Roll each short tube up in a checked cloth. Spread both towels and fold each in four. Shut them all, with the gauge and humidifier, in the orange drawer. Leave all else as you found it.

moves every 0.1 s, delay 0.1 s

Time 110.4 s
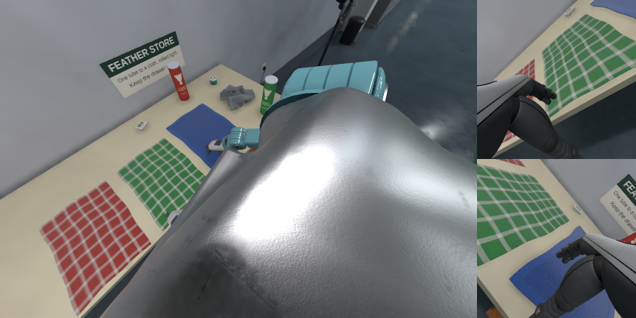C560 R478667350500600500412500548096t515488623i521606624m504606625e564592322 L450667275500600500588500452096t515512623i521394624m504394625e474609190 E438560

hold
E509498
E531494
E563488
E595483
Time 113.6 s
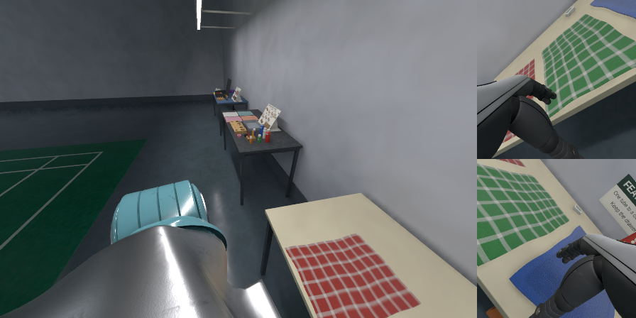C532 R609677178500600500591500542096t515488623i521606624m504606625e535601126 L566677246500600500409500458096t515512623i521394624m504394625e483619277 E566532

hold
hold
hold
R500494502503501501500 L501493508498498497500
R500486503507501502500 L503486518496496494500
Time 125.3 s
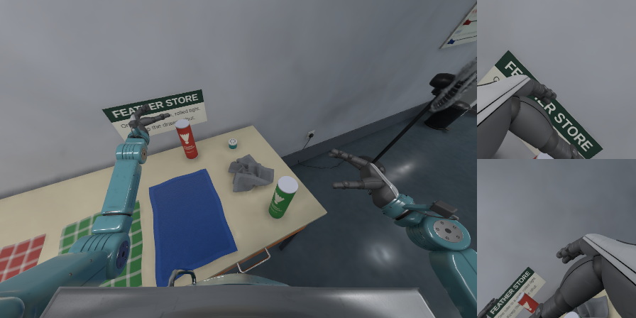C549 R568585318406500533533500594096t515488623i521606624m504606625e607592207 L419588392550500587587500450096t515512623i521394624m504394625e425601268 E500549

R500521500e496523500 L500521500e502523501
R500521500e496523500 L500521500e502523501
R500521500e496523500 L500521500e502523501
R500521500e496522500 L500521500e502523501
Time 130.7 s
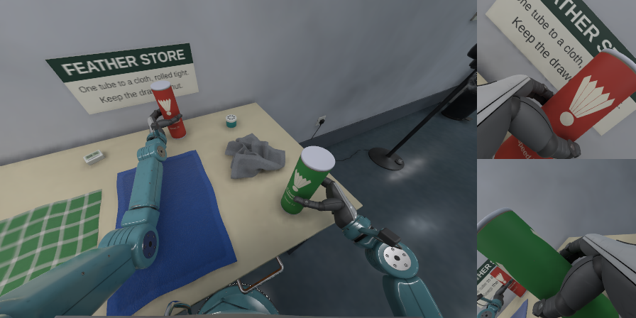C549 R544593308406500534534500594066t515506624i521587626m504587625e584603198 L431593396550500587587500450066t515494624i521413626m504413625e441600272 E500549

Rt500507500i500499500 Lt500491500i500499500m500499500
Rt500512500i500496500m500499499 Lt501483500i500502500
Rt500515500i500492500m500496500 Lt501482499i500507499m500501499
Ri500491500 Lt500486499i500509500m500505499
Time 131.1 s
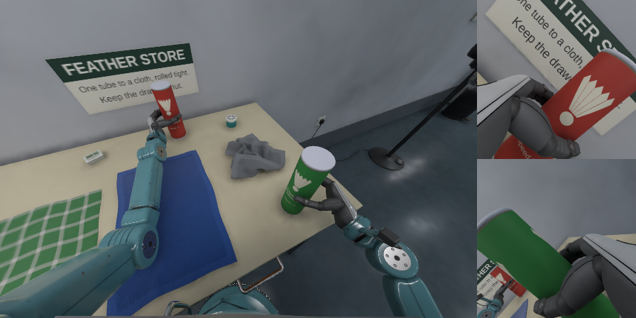C549 R544593308406500534534500594064t515508624i521587626m504587625e584603198 L431593396550500587587500450064t516493624i521413626m504413626e441600272 E500549

Ri500490499m500494499 Li499510500m500506499
hold
Rt501513499i499491500
L500500500
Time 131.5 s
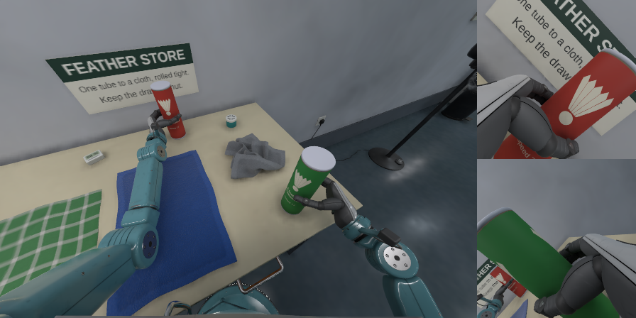C549 R544593308406500534534500594062t515508625i521586625m504586625e584603198 L431593396550500587587500450063t515492624i521414625m504413625e441600272 E500549

R500495500e504494500 L500494500e500494500
R500486499e509486500 L500485500e501484500
R500478499e511479500 L500476499e502476500
R500473499e512477501 L500472499e503473500
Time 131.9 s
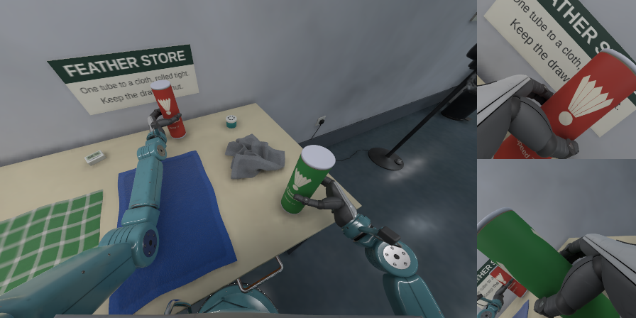C549 R544592309406500534534500594062t515509625i521586625m504586625e586602198 L431592397550500587587500450063t515492624i521414625m504414625e441599273 E500549

R500474500e512477501 L500474500e503473501
R500478500e509478501 L500478500e501474500
R500480500e507479501 L500480500e500474500
R500480500e507479501 L500481500e499474500
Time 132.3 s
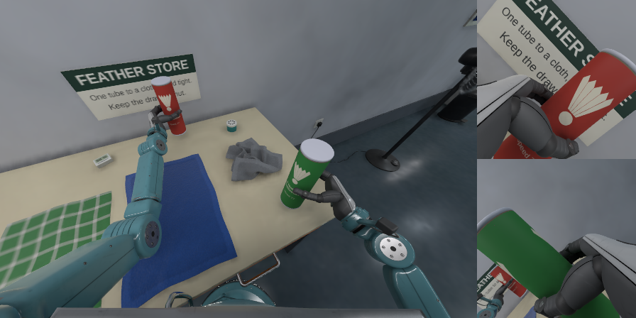C549 R544591313406500534534500594062t515509625i521586625m504586625e591602203 L431590401550500587587500450063t515492624i521414625m504414625e442597277 E500549

R500484501e506479501 L500485500e497474500
R500492501e504483500 L500493500t502486500i500509500e495479500
Re502492500 Le497490500
hold
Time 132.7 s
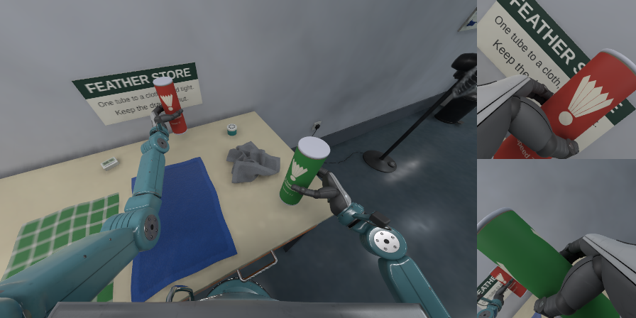C549 R544593316406500534534500594062t515509625i521586625m504586625e593602207 L432593404550500587587500450063t515492624i521414625m504414625e441595280 E500549

L500501501
hold
hold
R500499500500500498500 L501499497499501502500
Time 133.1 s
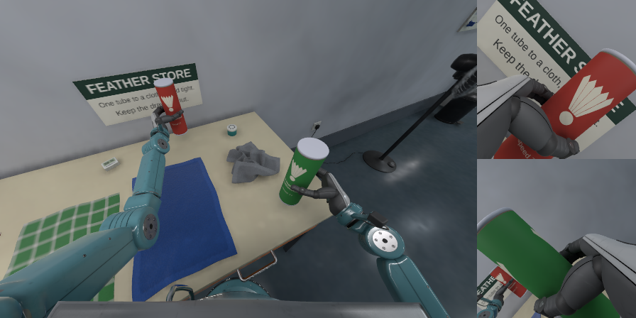C549 R544593317406500534534500594062t515509625i521586625m504586625e593602207 L431594405550500587587500450063t515492625i521414626m504414625e441595280 E500549

R500500501499500496500 L503499493498502505500
R500500502499499493500 L504500487497504507500
R501500503499499489500 L505500482495505510500e502512484
R501499504499499487500 L506500479494505512500e503513483
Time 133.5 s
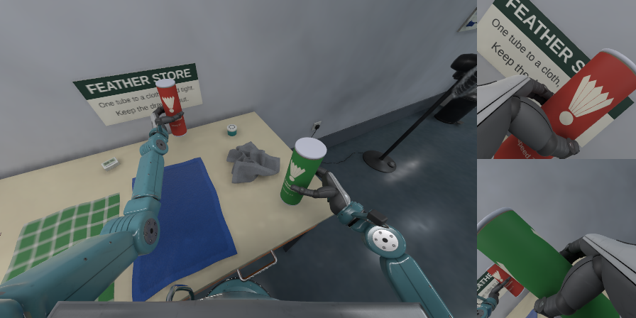C549 R544594317406506533533499594062t515509625i521586625m504586625e596602208 L433594402552505585585504447063t515492625i521414626m504414625e441597277 E500549

R501499504499499487500t500513499i500491500 L507500479495506512500e500512483
R501500504499499488500 L507500480495506512500e495511484
R501500504499499488500 L507500480495506511500e490509484
R501500504499499487500 L507500480495506511500e485508484
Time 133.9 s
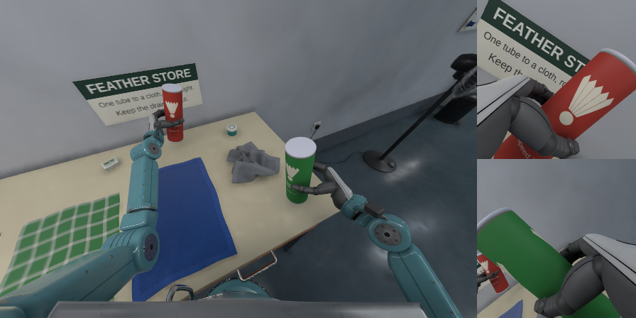C549 R545594319408524532531494595063t515508624i521586626m504586625e597602211 L435595393556522580579514440063t515492625i521414626m504414625e441602270 E500549

R500500504499499487500 L507500480495506512500e480507484
R500500504499499487500 L507500480494506512500e476506485
R500500504499499487500 L507500480494506511500e474503486
R501501504499499487500 L507500480495506512500e473501487
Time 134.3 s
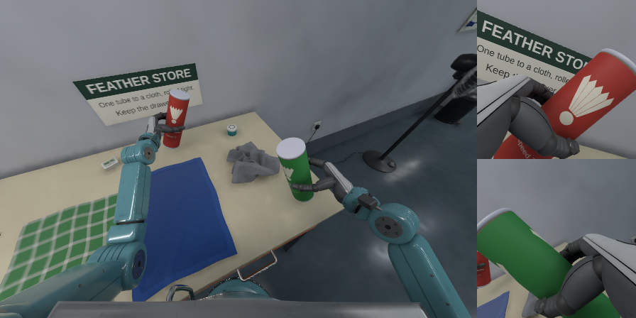C549 R545595320414541530528490595063t514508624i521586626m504586625e597603216 L439595384557538572571521433063t515492625i521414626m504414625e434605264 E500549

R500500503499499488500 L508500480495506512500e476500488
R500500503499499488500 L508501480494506511500e481500490
R500501504499499487500 L507501480494506511500e484499491
R500501504499499487500 L508500480495506512500e485499492
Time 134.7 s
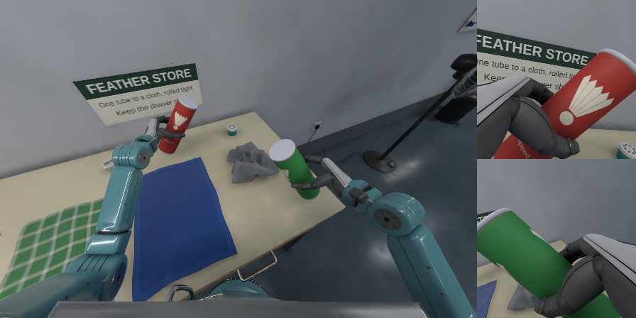C549 R546596322423557528525487596063t514508624i521586626m504586625e599603222 L442596375555554564561527425063t516492625i521414626m504414625e424606259 E500549

R500500504499498487500 L508500480495506512500
R500500504499498488500 L508501480494506512500
R500500504499499488500 L507500480494505512500
R499501504499499487500 L508500480495505512500t500486499
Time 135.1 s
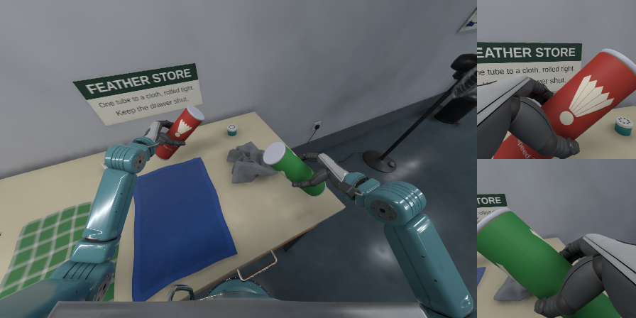C549 R546597323434571525520484597063t514508624i521586626m504586625e601602229 L445597366549568555549530418063t516492625i521414626m504414625e418605255 E500549

R499501504499499487500 L508501480495506511500
R499501504499499487500 L508501481494506511500
R499501504499499487500 L508501481494506512500
R499501504499499488500 L508500480494506512500
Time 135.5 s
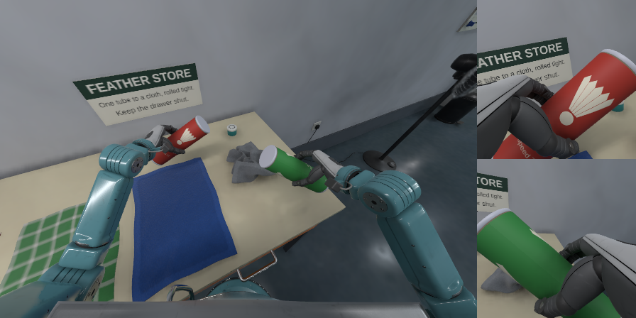C549 R546598325449583523515482597063t514508624i521586626m504586625e602602238 L448598357540580545537531412063t515492625i521414626m504414625e414604254 E500549

R500501504499499488500 L508501480494506511500
R500501503499499487500 L509501480494506511500
R499501504498499487500 L509501480494506512500
R499501504498499488500 L509500480495506512500
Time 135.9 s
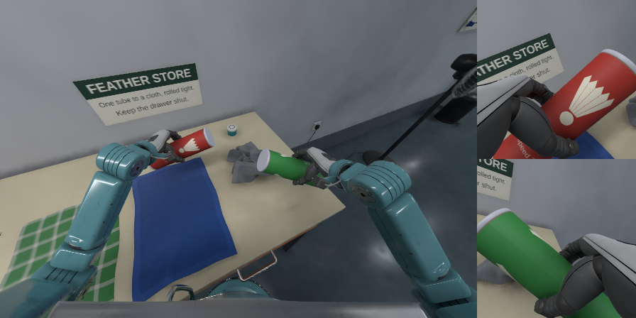C549 R547599327465591522511481598063t514508624i521586626m504586625e602600246 L451599348529589535524529407063t515492625i521414626m504414625e411603255 E500549

R499501504499498488500 L508501481495505512500
R499501503499498487500 L508502480494505512500
R499502504499499487500 L509501480494506511500
R499502504499499488500 L508501482494506511500
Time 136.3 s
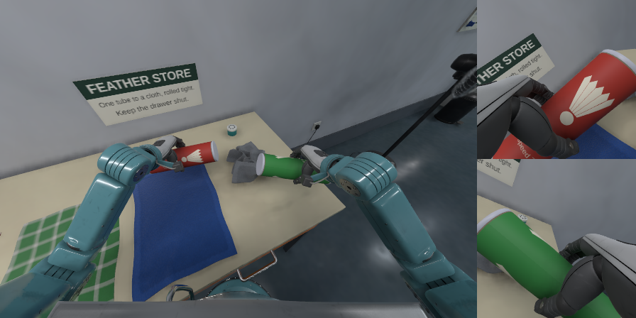C549 R547600328482596519505482598063t515508624i521586626m504586625e600599254 L454600339515595526512524404063t515492625i521414626m504414625e410601257 E500549

R499501503499499490500 L507502484495505510500
R499501502499499492500 L506501487496503508500
R499501502500500494500 L505500490497503505500
R500500501500500496500 L503500494498502503500
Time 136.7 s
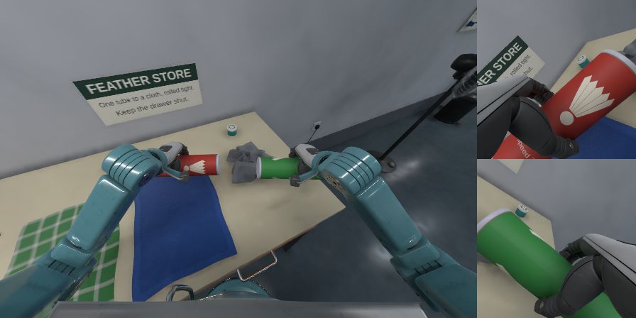C549 R547601330497598517501483598063t515508624i521586626m504586625e598597260 L457601332502598518502518402063t515492625i521414626m504414625e410600260 E500549

Rt502514499i500492500m500496500
hold
hold
B500501500
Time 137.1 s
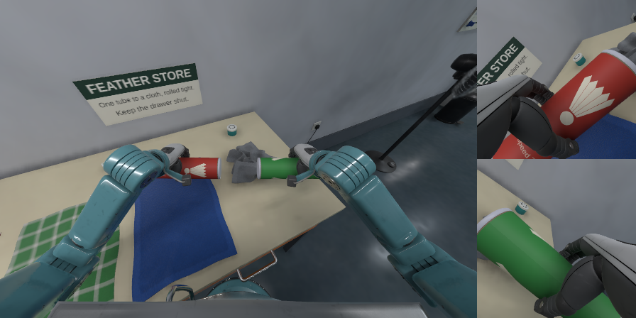C549 R547601330500598517500483598062t515509624i521586626m504587625e598597261 L457601330500599517500517401063t515492625i521414626m504414625e410600261 E500549

B499504502
B497511505
B494518509
B492526512
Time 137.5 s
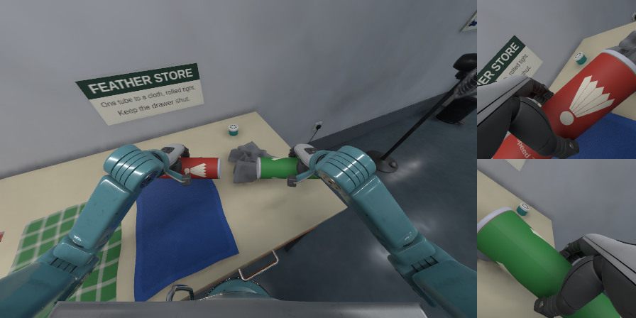C549 R547601330500598517500483598062t516509624i521586626m504587625e597597261 L457601330499599517500517401063t515492625i521414626m504414625e410600261 E500549

B490532515
B488538518
B486544521
B484549523
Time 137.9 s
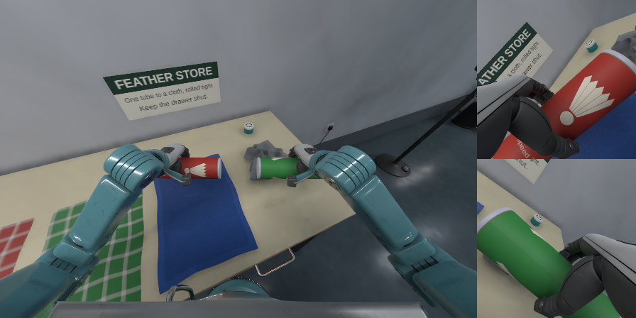C549 R547601330500598517500483598062t516509624i521586626m504587625e597597261 L457601330500599517500517401063t515492625i521414626m504414625e410600261 E500549

B483554525
B481557527
B480560529
L500499499 B479563530
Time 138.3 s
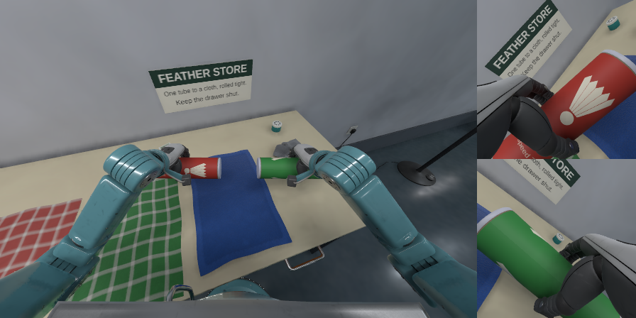C549 R547601330500598517500483598062t516509624i521586626m504587625e598597261 L457601330500599517500517401063t515492625i521414626m504414625e410600261 E500549

B479565530
Rt500513499m501495500 B479566531
B478566531
B478565531
